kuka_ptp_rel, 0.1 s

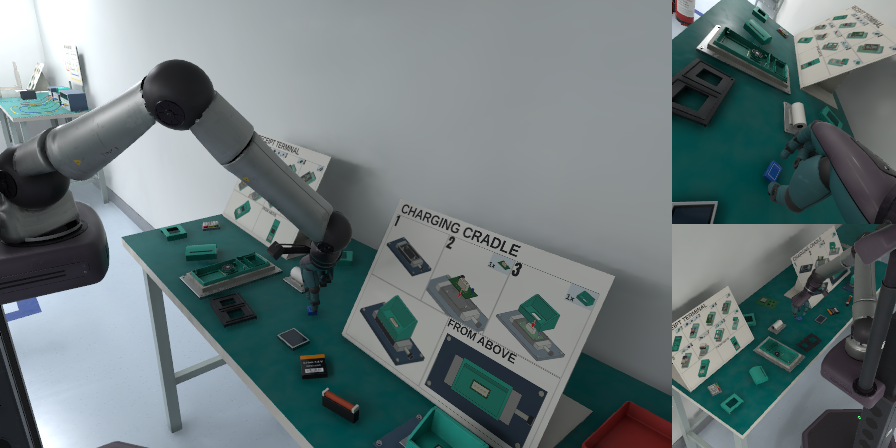R joints 48 65 28 81 14 50 -118, 527 -150 33, 0 1 -100, 27 96 1, 21, tips 15 21 124, 15 72 126, 6 43 75, -10 41 66, -21 39 60. Torso joints 680. Base. Camera 93 -976 583, 48 80 -37, 86 -51 0

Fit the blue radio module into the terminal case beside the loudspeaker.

GRIP(21.6)
